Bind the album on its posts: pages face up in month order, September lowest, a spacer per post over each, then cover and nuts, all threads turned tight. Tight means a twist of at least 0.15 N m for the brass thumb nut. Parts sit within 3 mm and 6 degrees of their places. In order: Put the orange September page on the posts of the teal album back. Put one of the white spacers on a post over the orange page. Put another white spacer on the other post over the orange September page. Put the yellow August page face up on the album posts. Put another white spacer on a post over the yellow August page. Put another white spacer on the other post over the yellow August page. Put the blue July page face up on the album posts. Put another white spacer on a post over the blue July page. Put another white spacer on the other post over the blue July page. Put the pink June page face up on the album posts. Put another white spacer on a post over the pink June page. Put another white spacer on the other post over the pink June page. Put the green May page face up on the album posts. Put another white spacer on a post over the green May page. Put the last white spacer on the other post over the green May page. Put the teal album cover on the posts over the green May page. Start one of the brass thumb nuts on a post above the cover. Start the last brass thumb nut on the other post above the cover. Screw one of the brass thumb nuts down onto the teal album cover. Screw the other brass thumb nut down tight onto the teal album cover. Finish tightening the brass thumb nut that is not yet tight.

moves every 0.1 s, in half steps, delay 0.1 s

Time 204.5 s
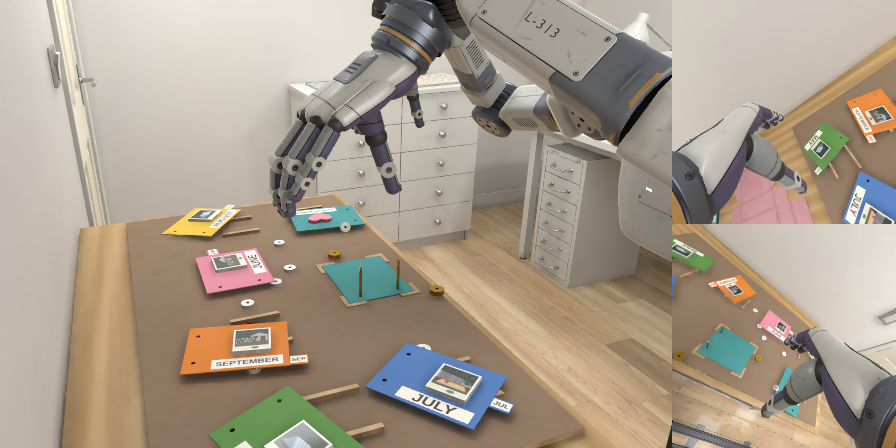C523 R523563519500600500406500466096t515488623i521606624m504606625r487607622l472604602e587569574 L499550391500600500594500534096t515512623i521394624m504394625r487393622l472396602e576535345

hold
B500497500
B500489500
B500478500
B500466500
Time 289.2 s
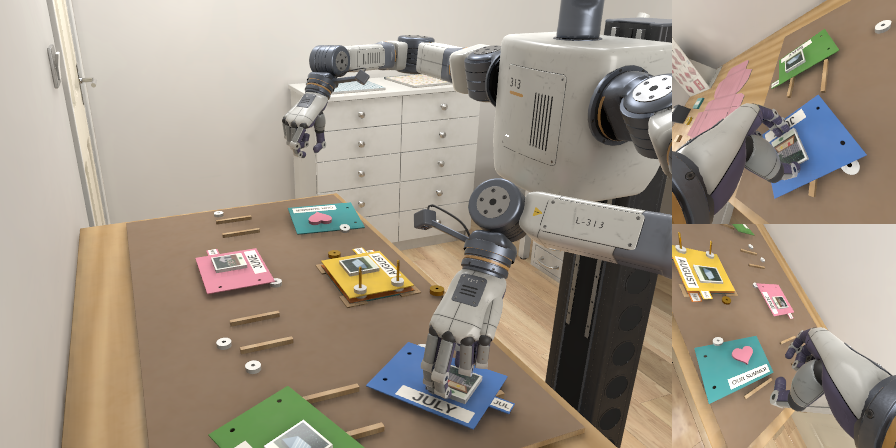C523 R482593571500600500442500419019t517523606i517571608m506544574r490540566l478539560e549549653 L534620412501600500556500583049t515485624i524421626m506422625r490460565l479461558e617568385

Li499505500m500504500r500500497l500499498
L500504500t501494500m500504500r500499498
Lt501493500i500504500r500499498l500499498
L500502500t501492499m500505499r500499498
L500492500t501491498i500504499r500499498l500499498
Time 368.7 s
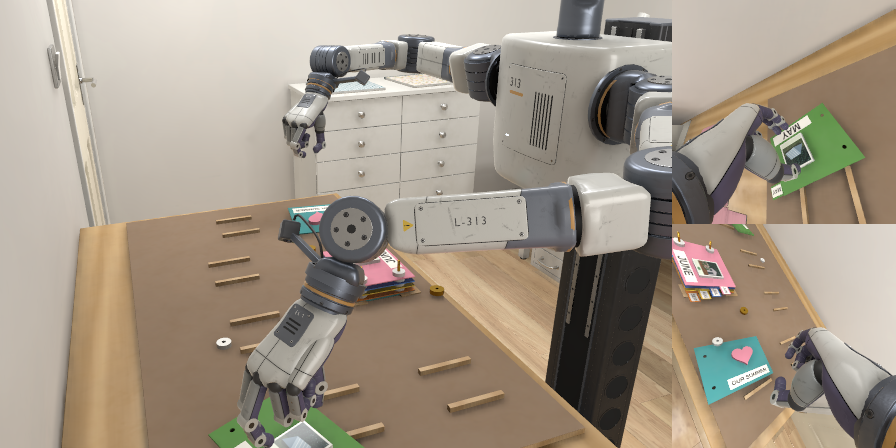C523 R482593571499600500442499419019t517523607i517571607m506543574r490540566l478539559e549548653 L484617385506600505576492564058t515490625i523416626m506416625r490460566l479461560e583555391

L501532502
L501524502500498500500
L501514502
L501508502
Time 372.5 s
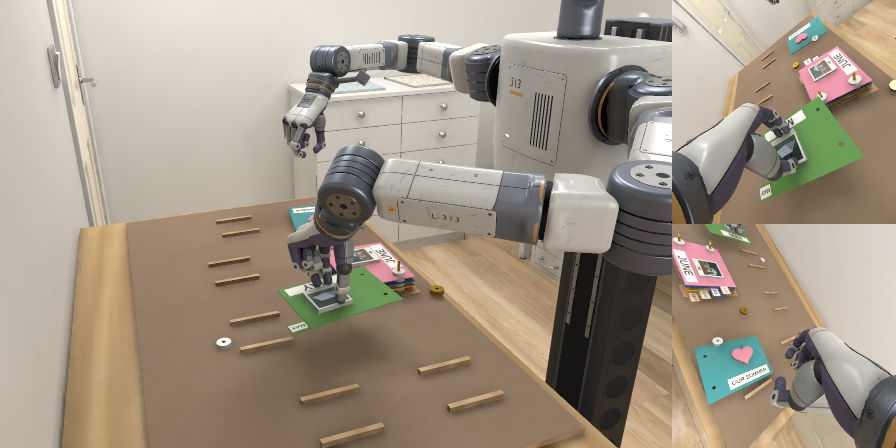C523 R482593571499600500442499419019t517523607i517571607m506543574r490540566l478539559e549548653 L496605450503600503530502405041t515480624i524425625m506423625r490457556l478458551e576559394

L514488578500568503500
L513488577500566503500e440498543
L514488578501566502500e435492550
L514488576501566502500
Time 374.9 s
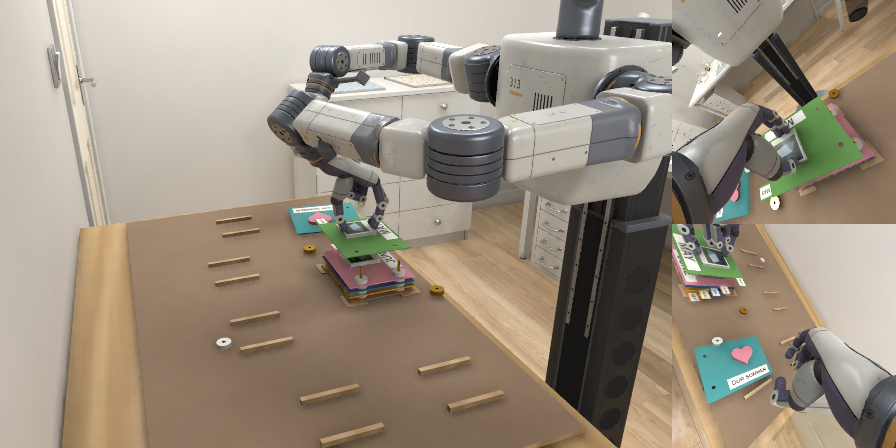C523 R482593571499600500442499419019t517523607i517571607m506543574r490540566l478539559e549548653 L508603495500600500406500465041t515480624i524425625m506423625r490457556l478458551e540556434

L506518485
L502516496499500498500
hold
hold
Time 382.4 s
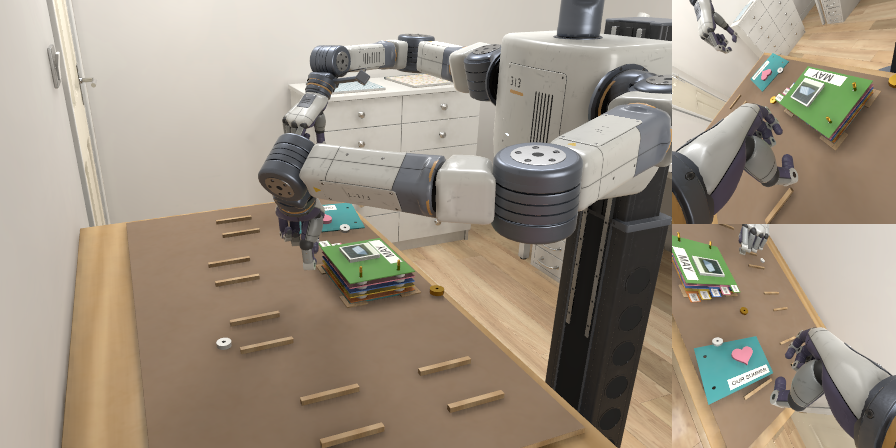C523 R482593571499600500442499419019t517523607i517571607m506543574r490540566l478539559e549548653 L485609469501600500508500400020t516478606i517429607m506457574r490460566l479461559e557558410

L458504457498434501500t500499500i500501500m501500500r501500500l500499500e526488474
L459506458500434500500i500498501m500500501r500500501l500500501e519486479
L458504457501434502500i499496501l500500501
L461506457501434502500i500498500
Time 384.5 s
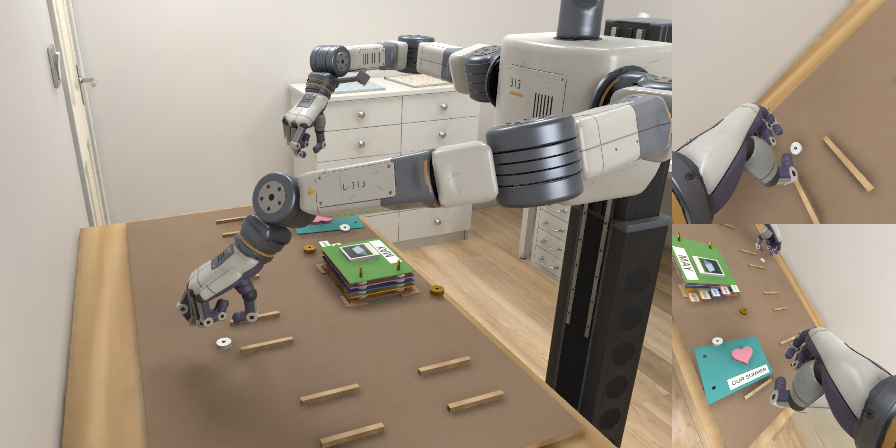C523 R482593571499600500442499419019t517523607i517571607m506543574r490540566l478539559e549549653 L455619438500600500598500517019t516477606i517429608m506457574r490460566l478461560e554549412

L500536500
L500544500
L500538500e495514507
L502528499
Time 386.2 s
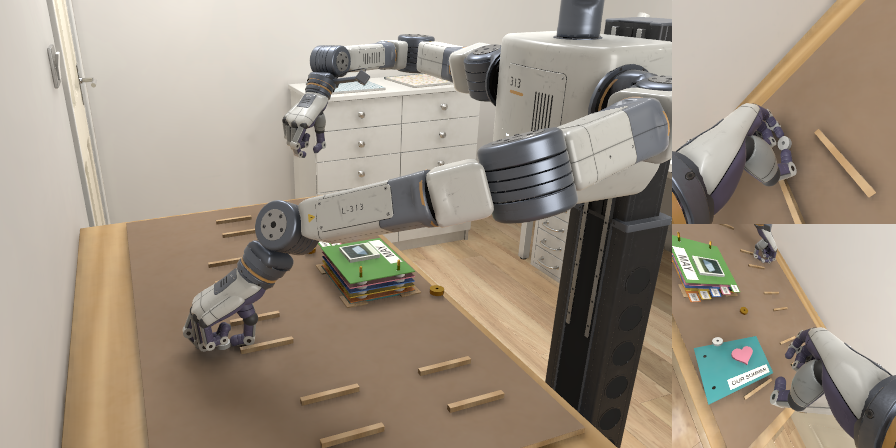C523 R482593571499600500442499419019t517523607i517571607m506543574r490540566l478539559e549548653 L455629438499600500598501517009t517470606i518436608m506457574r490460566l478461560e553554414

Lt500500499i500502499r500500499
Lt501498498i501504498m500500498r500500497l501500498
Lt501496498i501505498m500500497
Li501504499m500500497r500500497l501500497
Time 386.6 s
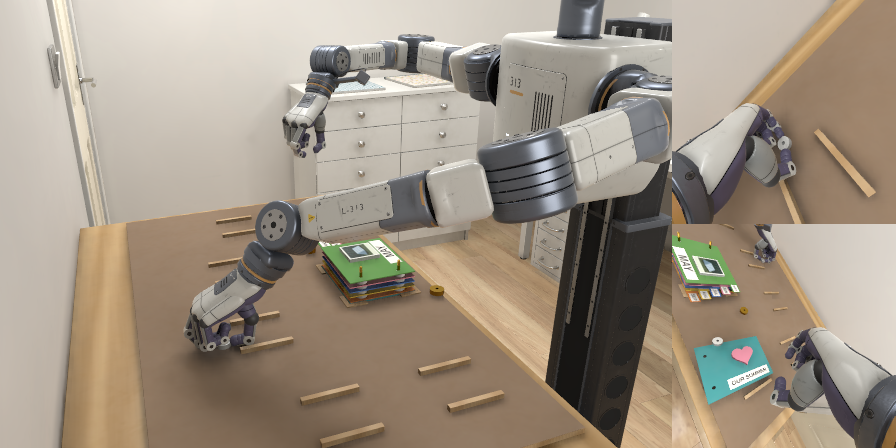C523 R482593571499600500442499419019t517523607i517571607m506543574r490540566l478539559e549548653 L455629438499600500598501517008t518470605i518437607m506457572r490460564l479461558e553554414

Lt500496499i500505499m500500497r500500497
Lm500500497r500500497l501500497
Lm500500497r500500497
Lt501496498i501506498m500500497r500500497l500500498
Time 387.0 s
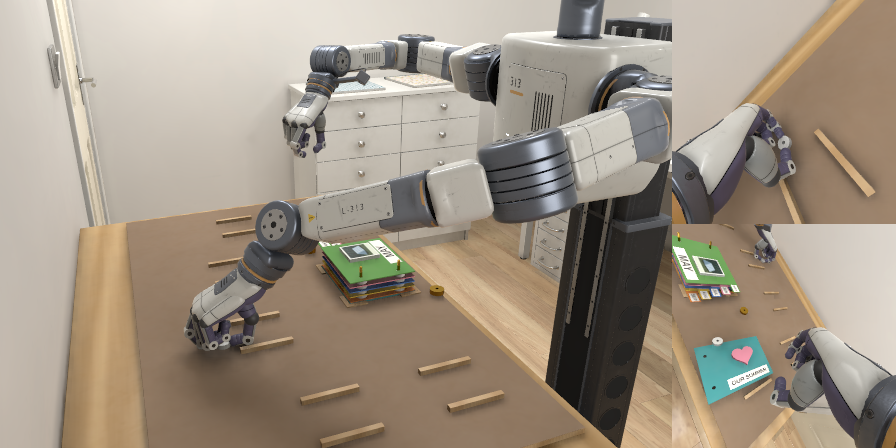C523 R482593571499600500442499419019t517523607i517571607m506543574r490540566l478539559e549548653 L455629438499600500598501517007t517469606i518437607m506457568r490460560l479461555e553554414

L502502499m500500497r500499497l500500498
L502490499t501497499i501505499m500500497l500500498
L503478500t500497499m500500497l500499498
L512462508t500498499m500499498r500499499
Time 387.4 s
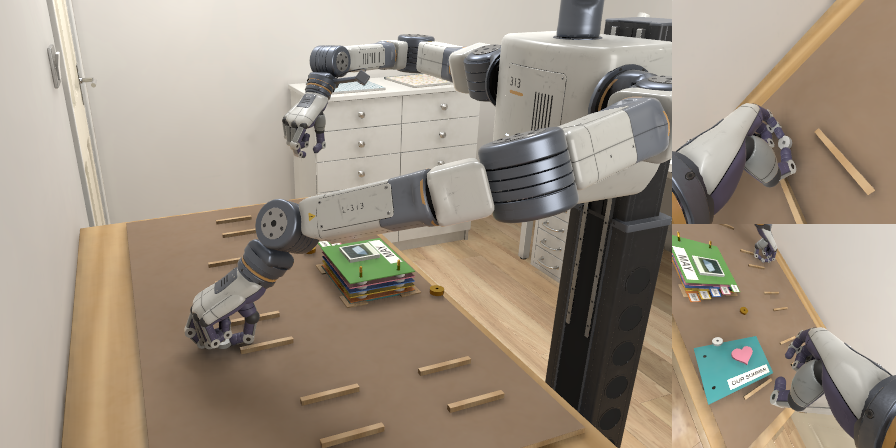C523 R482593571499600500442499419019t517523607i517571607m506543574r490540566l478539559e549548653 L455627438500600500598500517007t518469606i518437608m506457565r490459558l479460552e553553413

L529456520t499499500i500503499m500499500r499498500l500499500
L552454536500502500500m500499502r500499501l500499501
L572462548500504500500m500500503r500500502l500500502e532464467
Re497504500 L583468556500504500500e533464468
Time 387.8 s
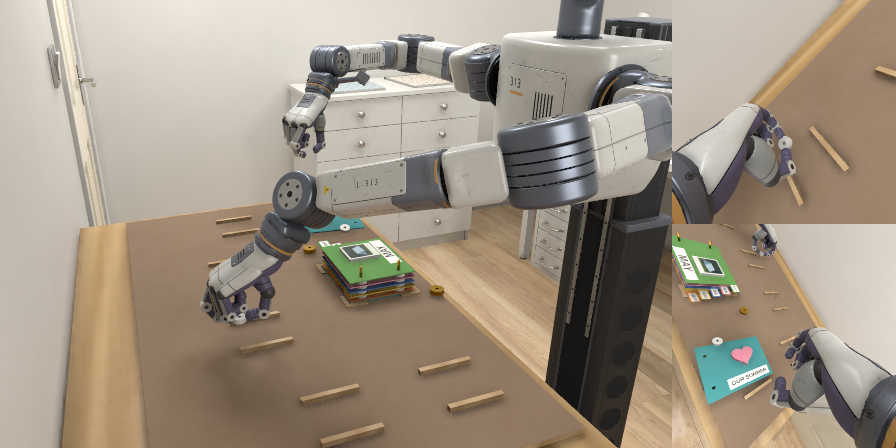C523 R482593571500600500442499419019t517523607i517571607m506543574r490540566l478539559e549547653 L467617446499600500599501516008t517470607i518437608m506456566r490458559l478459553e558546407

L586474557502504499500e531468475
Re497508500 L587478558500504497500
L587474558500504497500t501498498m500500501r500500501
L587476558502504499500t501497498i501504498
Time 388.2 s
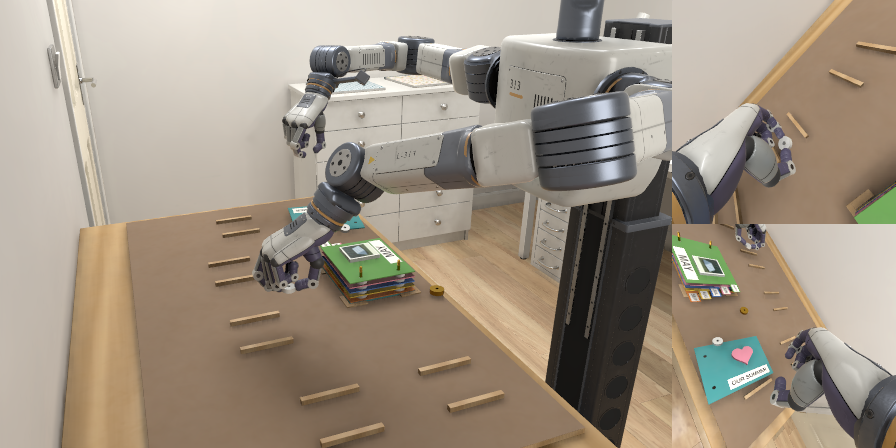C523 R482593571499600500442499419019t517523607i517571607m506543574r490540566l478539559e549549653 L483612457500600500599501513008t517470607i518437608m506456567r490459559l478460554e564540403

L586478557502506499500t501496498i501505498m500500499r500500499
L583478556l501500499
L579484554500504497500t500497499
L563496544499504498500r500499499e498490501
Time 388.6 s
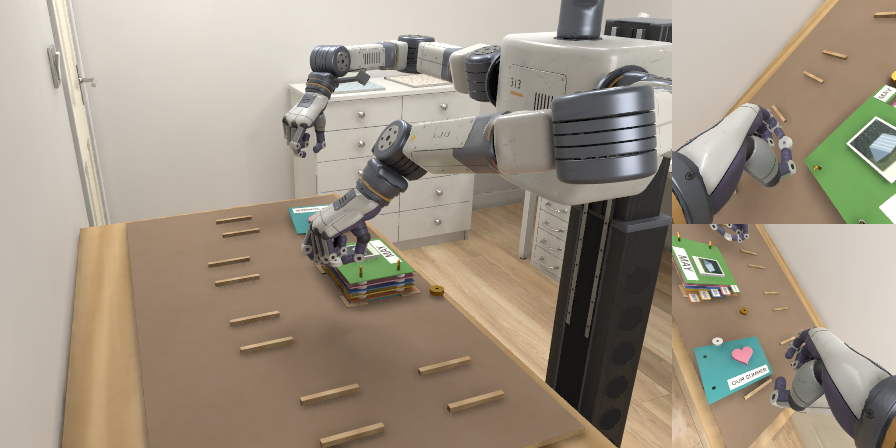C523 R482593571499600500442499419019t517523607i517571607m506543574r490540566l478539559e549549653 L501608469500600500599500510008t518469606i518438608m506456566r490459559l479460553e567539401

L545508531
L525518516
L509524505t500498499i501503499r500500501l500500501
L500518500502502499500m500500501
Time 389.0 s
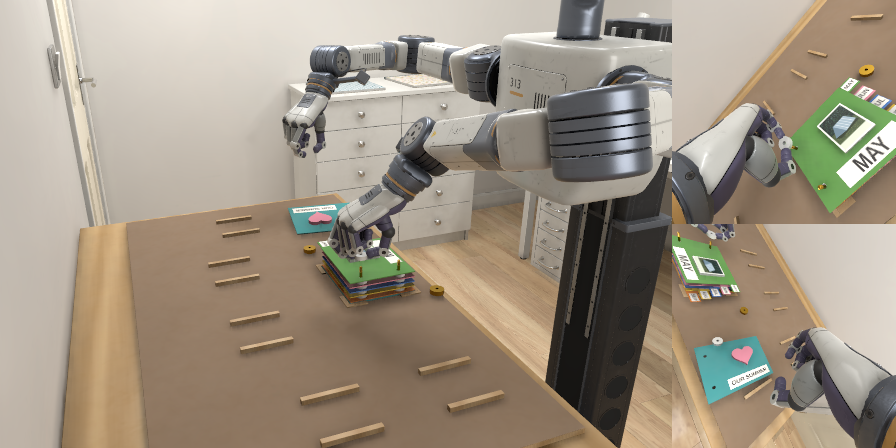C523 R482593571499600500442499419019t517523607i517571607m506543574r490540566l478539559e549549653 L508611473500600499600500509008t518469607i518437608m506456566r490458558l479460553e566540402

hold
L500500500500500500500m500500502r500501501l500500501
hold
hold
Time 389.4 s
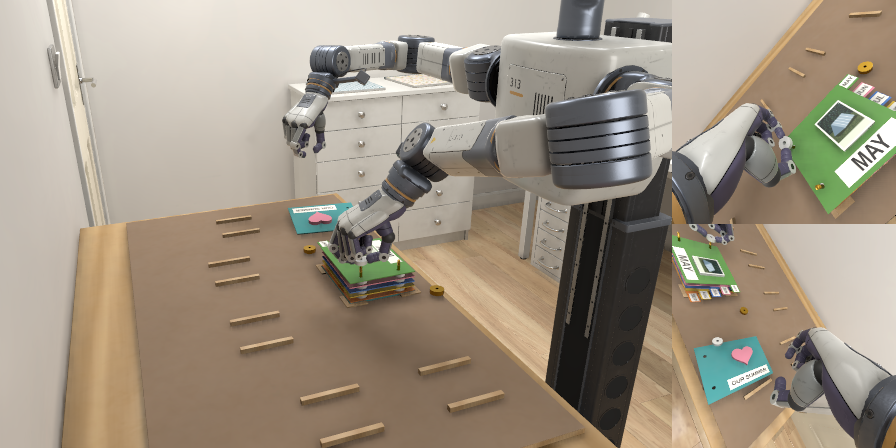C523 R482593571499600500442499419019t517523607i517571607m506543574r490540566l478539559e549549653 L507612473500600500600500509008t518469607i518437608m506456568r490459560l479460554e566540402

hold
L500504497
L500510497
L502512499
L500512500
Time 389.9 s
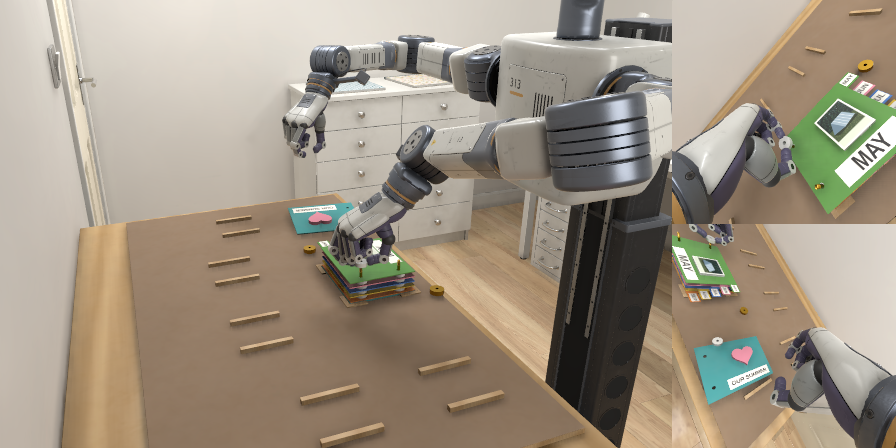C523 R482593571499600500442499419019t517523607i517571607m506543574r490540566l478539559e549549653 L508614472500600500600500509008t518469607i518437608m506456568r490459560l479460555e566541401

L500516500
L500520500
L500518500
L500514500
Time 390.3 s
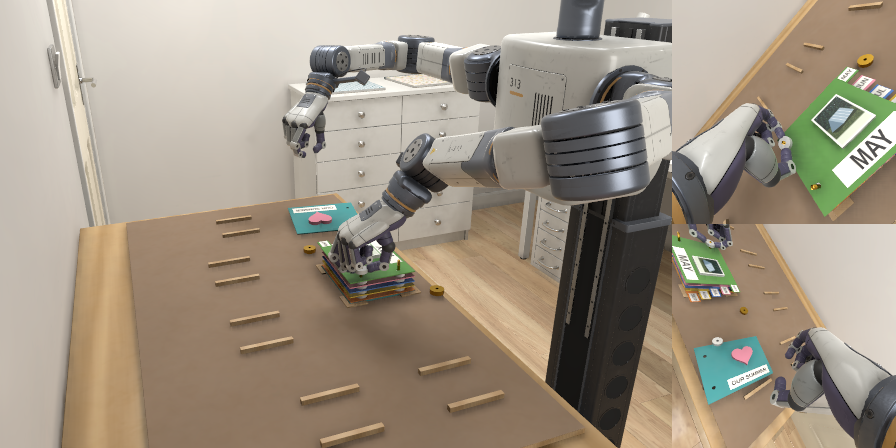C523 R482593571499600500442499419019t517523607i517571607m506543574r490540566l478539559e549549653 L508617472500600500600500509008t518469607i518437608m506456568r490459560l479460555e565544401

L500508500
L500504500
hold
hold
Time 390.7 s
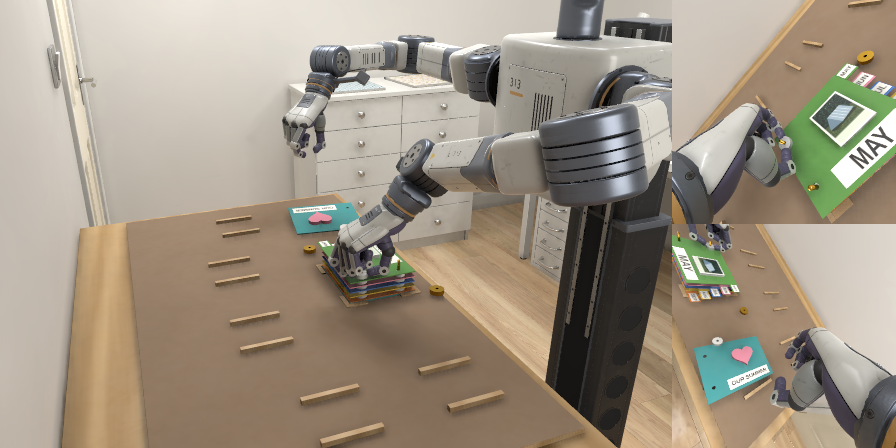C523 R482593571499600500442499419019t517523607i517571607m506543574r490540566l478539559e549549653 L508618472500600500600500509008t518469607i518437608m506456568r490459560l479460555e565545401

Li500503499
Lt500499500i500501500
Lt500501500i500499500
Lt500503500i500497500
Lt500505500i500495500
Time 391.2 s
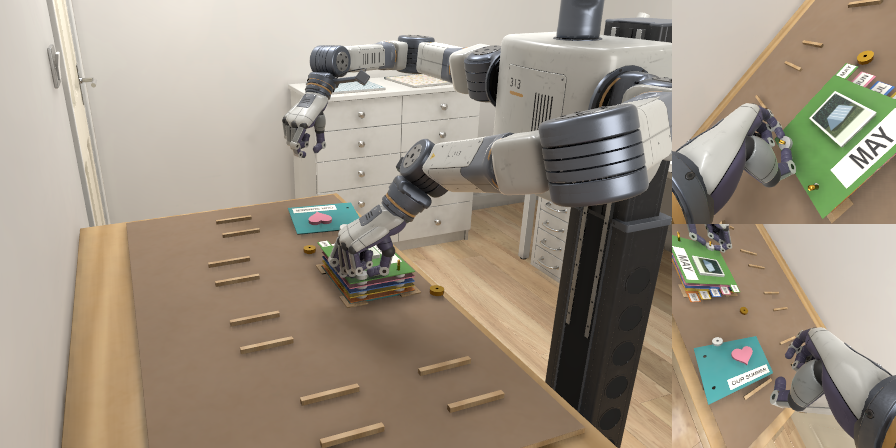C523 R482593571499600500442499419019t517523607i517571607m506543574r490540566l478539559e549549653 L508618472500600500600500509010t518471607i518436608m506456568r490459560l479460555e565545401

Lt499505500i499495499m500500503r500500502l500500502
Lt499503500m500500504r500500503
Lm500500505r499499503
Lt500499500i499500500r500500502l500500502
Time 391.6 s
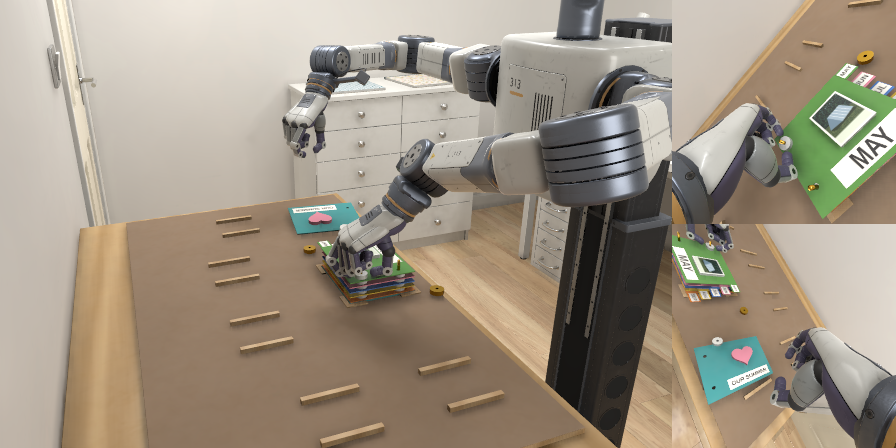C523 R482593571499600500442499419019t517523607i517571607m506543574r490540566l478539559e549549653 L508618472500600500600500509017t517475607i517431608m506456572r490459563l478460556e565545401

Li500501500r500500502
hold
Lm500500501r500500502l500500501
Lr500501501
R502500499502498499500 L500496500t500503500i500497500r500501501
R503504495502486499500 L500476500l501501501e501478502
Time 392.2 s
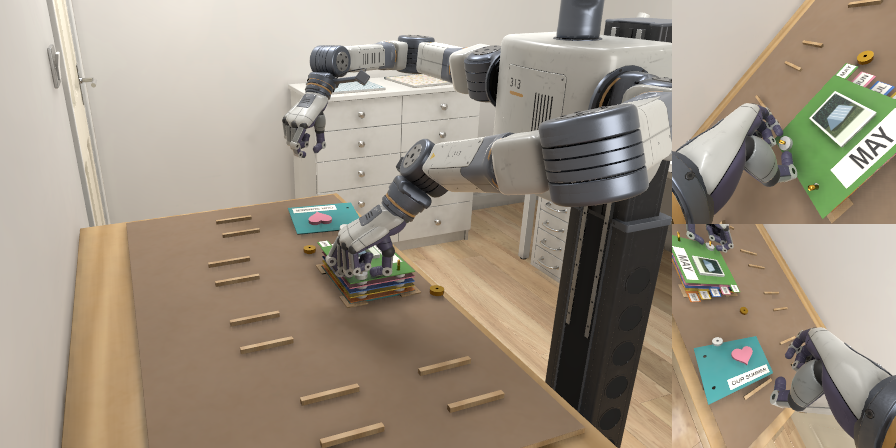C523 R482593571500600500442500418019t517523607i517571607m506543574r490540566l478539559e549549653 L508618472500600500600500509016t517475607i517431608m506456574r490460566l478460559e565545401

R507508487503470500500 L502452496
R513514482506454501500 L509432483500502500500
R515518478507442499500 L518426465500506500500
R517518473507436499500 L531436439500508500500
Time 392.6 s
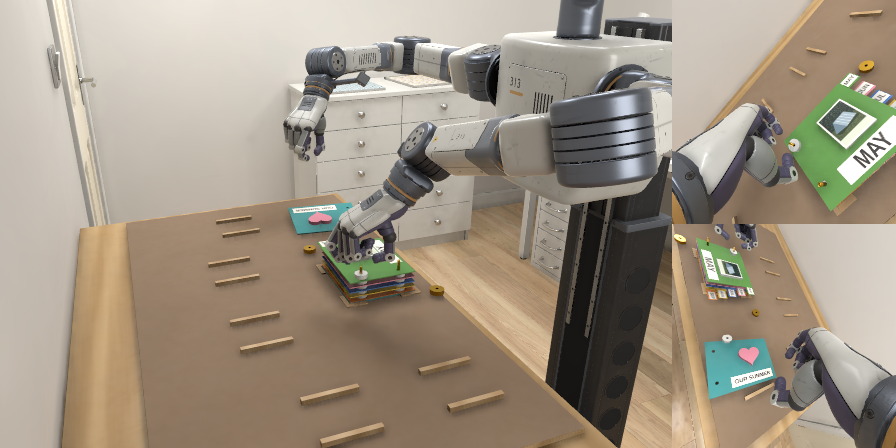C523 R485596568499600503470503405019t517523607i517571607m506543574r490540566l478539559e544550651 L509605469500600500600500507020t517477607i517429608m506456574r490460566l479461559e572537398

R519516472507436499500 L541456423502512499500e606480446
R520518474509436498500 L548474410502514499500e622494448
R520518474509436498500 L549484407500514500500
R517518473509436495500e440510461 L550490406500514500500
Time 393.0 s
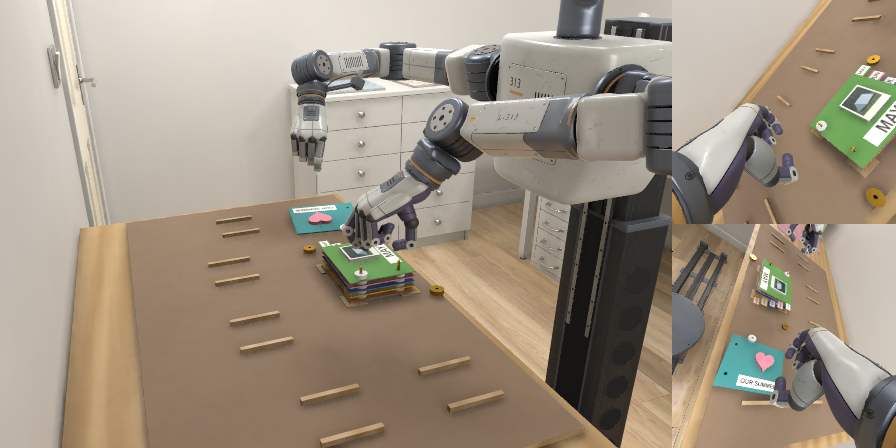C523 R488599563498600508510508401019t517523607i517571607m506543574r490540566l478539559e533554645 L517599454500600500600500499020t517477607i517429608m506456574r490460566l479461559e596535387

R517518473509436495500e441510455 L549490407500514500500
R517518473511436494500e441512452 L550490406499514498500
R518520475509436493500e444516450 L550490406499514498500
R517518476509436493500 L550488406500514500500
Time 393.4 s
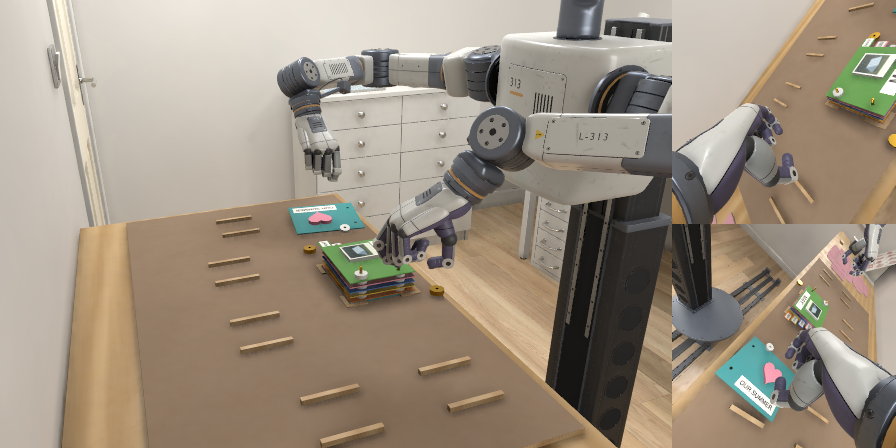C523 R492603558496599513554513417019t517523607i517571607m506543574r490540566l478539559e521556635 L528596434500600500599500489020t517477607i517429608m506456574r490460566l479461559e623542383

R518518475511436491500 L549488407500514500500
R519518472511436491500 L546490410499514498500
R517518473510438490500 L542492418499512498500
R517520473511438488500 L534494437500510500500
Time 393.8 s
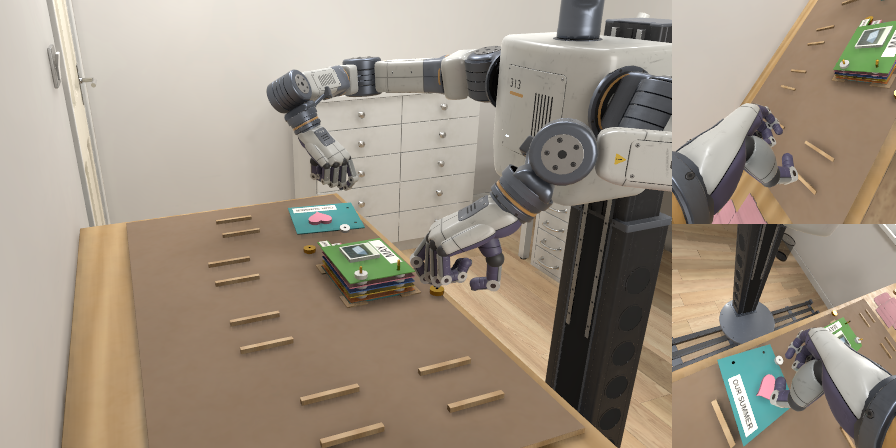C523 R496607552495598519589513457019t517523607i517571607m506543574r490540566l478539559e510560622 L539594413500600500598500479020t517477607i517429608m506456574r490460566l479461559e642549386

R518520475511438488500e458506428 L523496458500508500500
R518520475511438488500e461490429 L511498478
R518520475510440487500e463472428
R514522479508448488500e468466431
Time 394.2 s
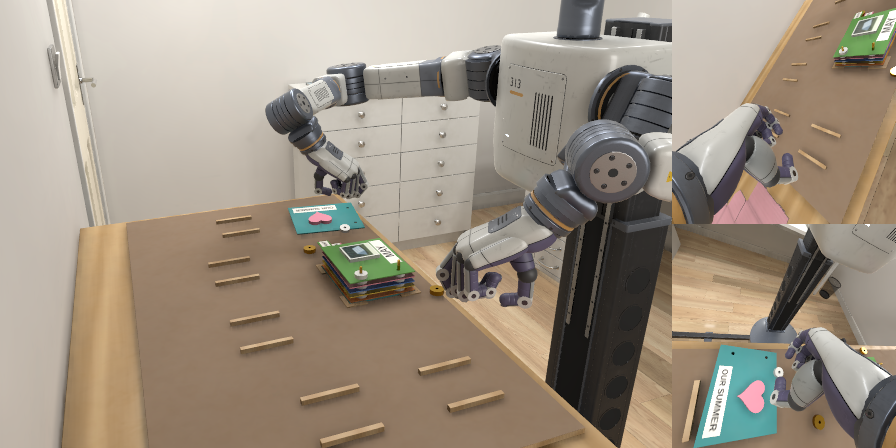C523 R500611547494597524600506502019t517523607i517571607m506543574r490540566l478539559e502558607 L542593407500600501597500475020t517477607i517429608m506456574r490460566l479461559e646551387

R512524483508458491500e475470440
R507528489505474493500e486478463
R503528495503488498500e493492478
R502518499e497500490
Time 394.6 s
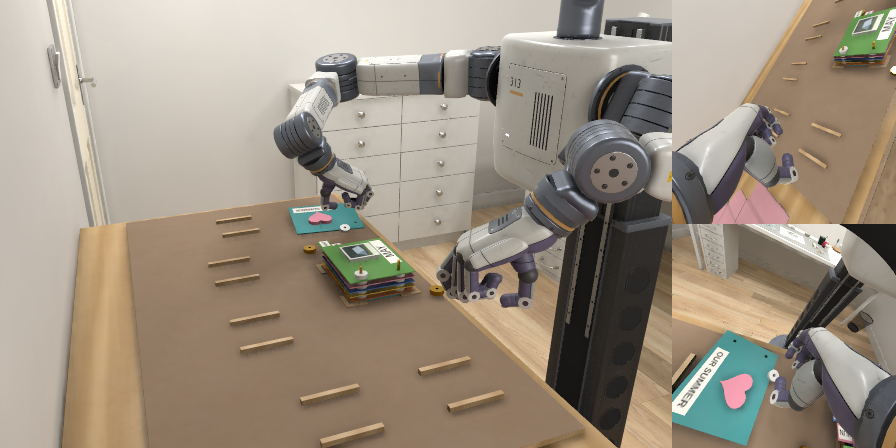C523 R502617544493596527597500523019t517523607i517571607m506543574r490540566l478539559e498554598 L542593407500600500597500475020t517477607i517429608m506456574r490460566l479461559e646551387

hold
hold
hold
R500500500
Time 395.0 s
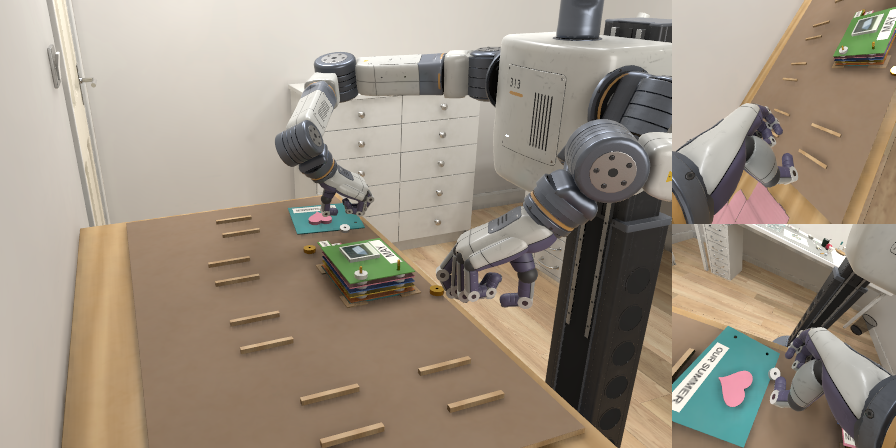C523 R502618544493596527597500523019t517523607i517571607m506543574r490540566l478539559e498554597 L542593407500600500597500475020t517477607i517429608m506456574r490460566l479461559e646551387

hold
hold
R500520500499498498500
R500538500
R500544503
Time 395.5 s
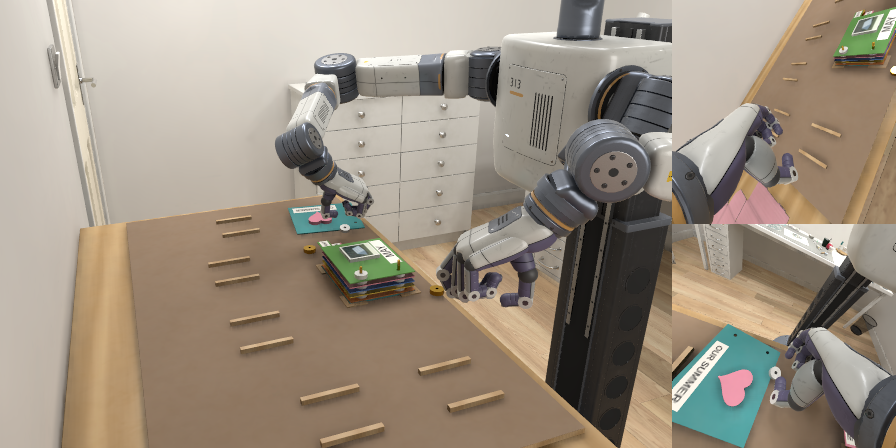C523 R502623544494596526597500524019t517523607i517571607m506543574r490540566l478539559e498556597 L542593407500600500597500475020t517477607i517429608m506456574r490460566l479461559e646551387

R498538507
R498530507
R499520506
hold
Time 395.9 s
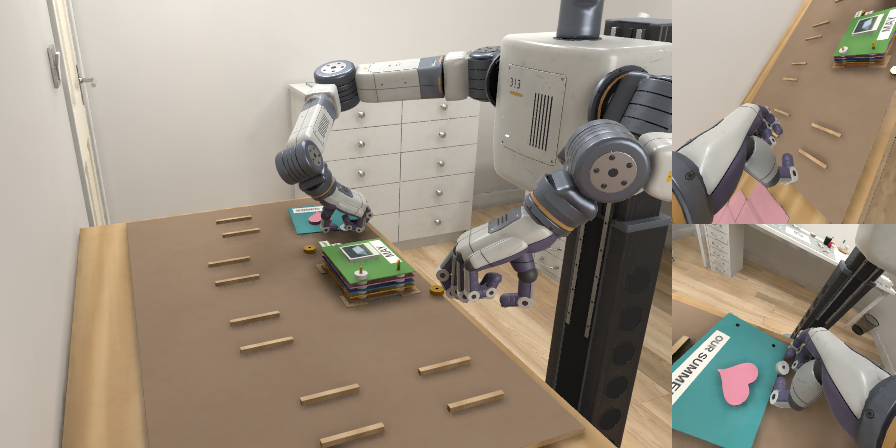C523 R502628545494596526597500524019t517523607i517571607m506543574r490540566l478539559e499559597 L542593407500600500597500475020t517477607i517429608m506456574r490460566l479461559e646551387

hold
Rt500505500i500496501
hold
Ri500496501
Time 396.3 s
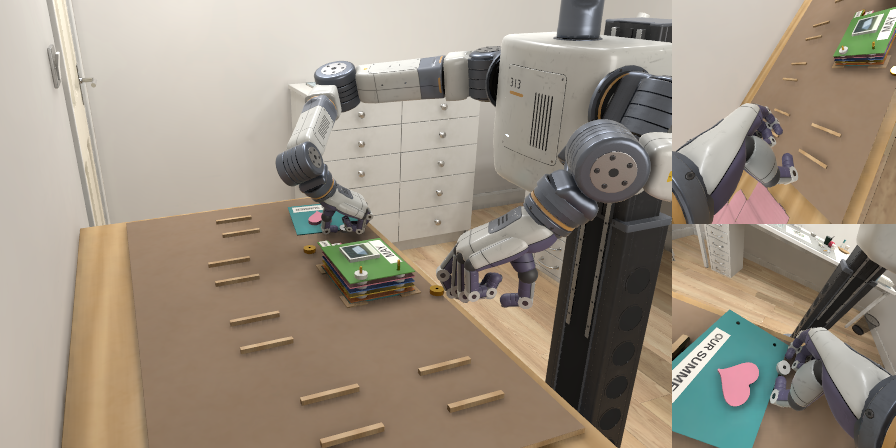C523 R502628545494596526597500524014t517527607i517568607m506543574r490540566l478539559e499559597 L542593407500600500597500475020t517477607i517429608m506456574r490460566l479461559e646551387

Ri500495501
Rt500501500i500495500
Rt500502500i500495500
Rt501503500i501495500
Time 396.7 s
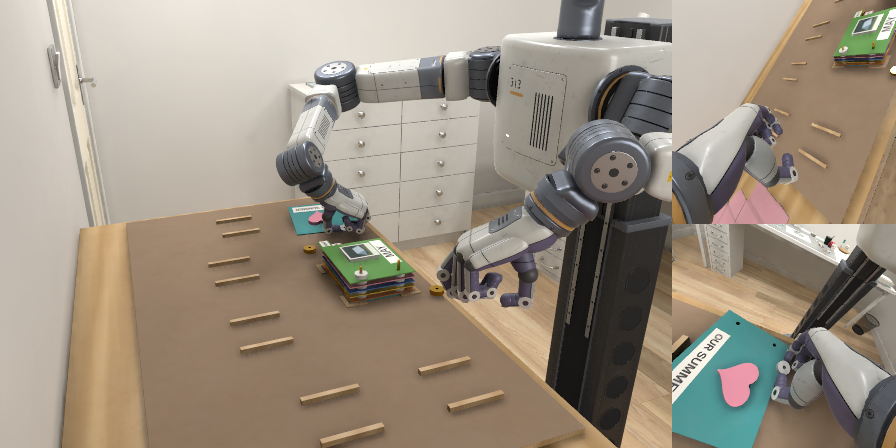C523 R502628545494596526597500524009t517529607i518563608m506543574r490540566l478539559e499559597 L542593407500600500597500475020t517477607i517429608m506456574r490460566l479461559e646551387

Rt500502500i500499500
Rt500500499i500498499
Rt500503498i500496498m500500497r500500498l501500498
Rt501504498i501495498r500500497
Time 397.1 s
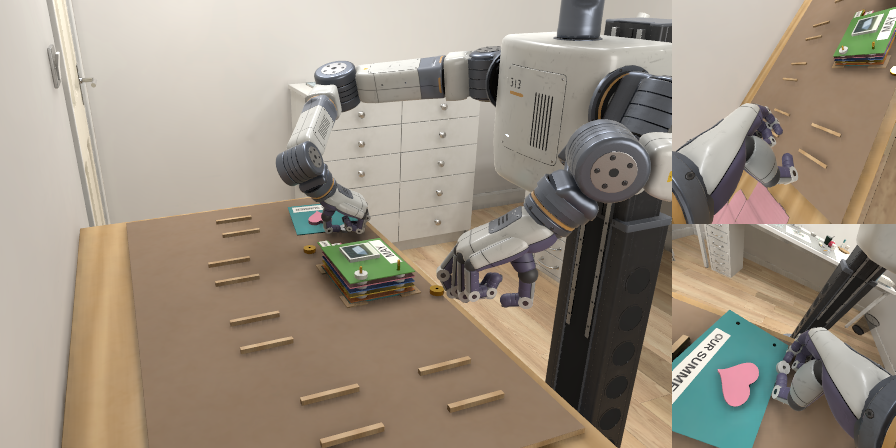C523 R502628545494596526597500524007t517530606i518562607m506543573r490540565l479539558e499559597 L542593407500600500597500475020t517477607i517429608m506456574r490460566l479461559e646551387

R500502500t501505498i501494498m500500497r500500497l501500497
Rt500505498m500500497r500500497
Rm500500497r500500497l501500498
Rm500500497r500500497l500500498
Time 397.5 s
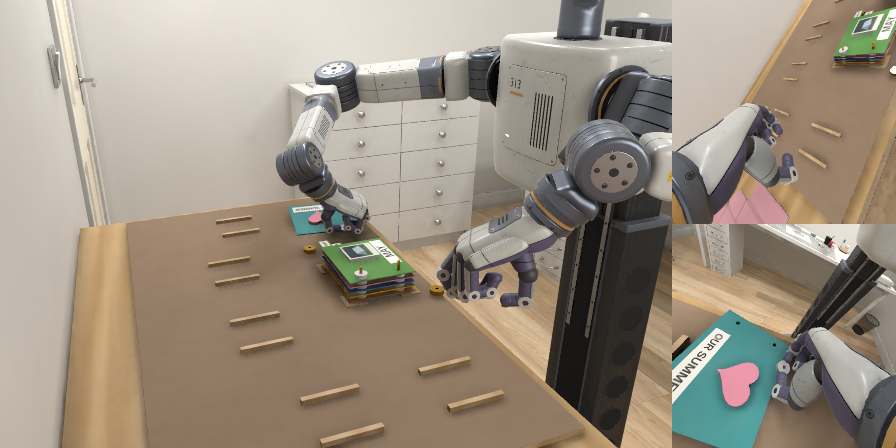C523 R502628545494596526597500524007t518531606i518562608m506543569r490540562l479539556e499559597 L542593407500600500597500475020t517477607i517429608m506456574r490460566l479461559e646551387

R500500500m500500497r500500497l500500498
R500490497t500504498m500500497l500500498
R501478494t500503498i501495498m500500497r500501498l500501498
R503462490498502501500t500502499m500501498
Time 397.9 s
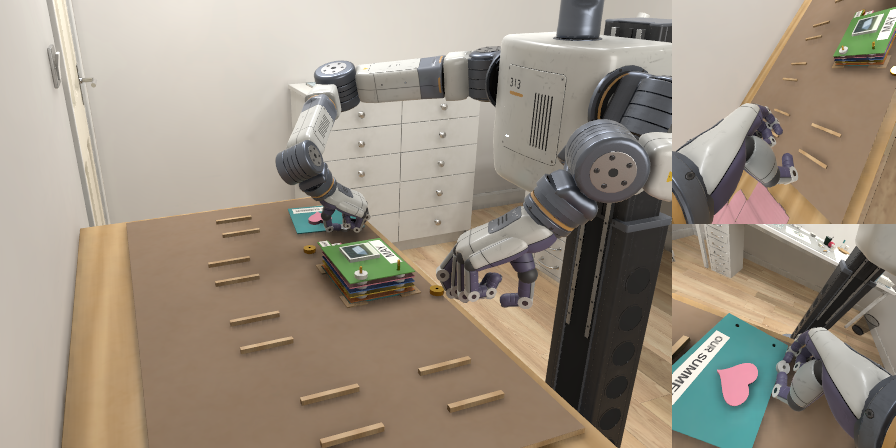C523 R502625545494596526597500524007t518531606i518562608m506544565r490540558l479540553e499559597 L542593407500600500597500475020t517477607i517429608m506456574r490460566l479461559e646551387

R505452483498508501500t500501499i501497499r499502499l500501499e498476501
R513446462495520504500m500500501r499501501l500500501e496470495
R520450438491532505500m500500503
R526462418488542507500i500496498r500500502
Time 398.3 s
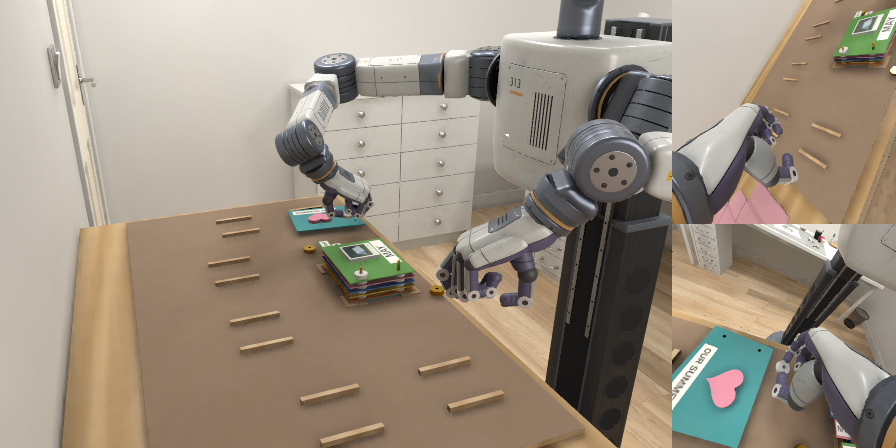C523 R504616537494597524599503511007t518531606i518562608m506544566r490541559l478540553e498554596 L542593407500600500597500475020t517477607i517429608m506456574r490460566l479461559e646551387

R530474407486548508500
R532482403485552507500l501500501e495496481
R532484403484552505500e495498478
R532484403485552504500t499502499i501495498m500500499r500501499l501500500e495496478
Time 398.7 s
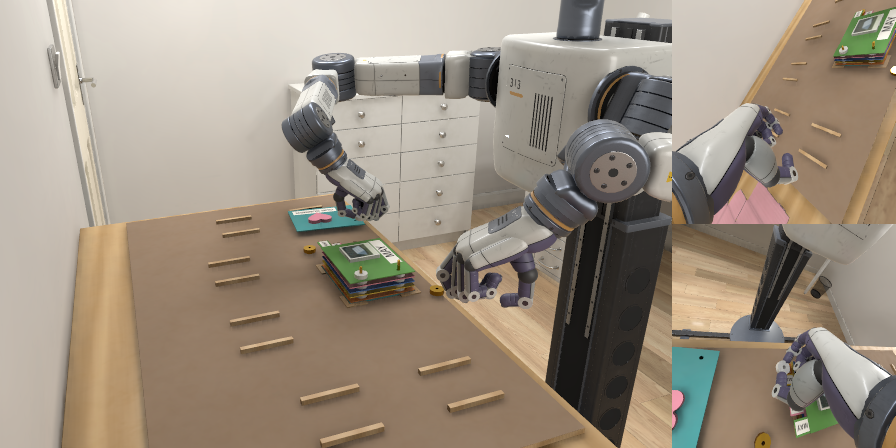C523 R512611514497599515595508470007t518531606i518562608m506544567r490541560l479540554e497553591 L542593407500600500597500475020t517477607i517429608m506456574r490460566l479461559e646551387

R532486403485552504500l500500499e496498475
R533486400485554504500e496498475
R532488403486552501500m500500499r500500499e495494468
R531490404487552500500
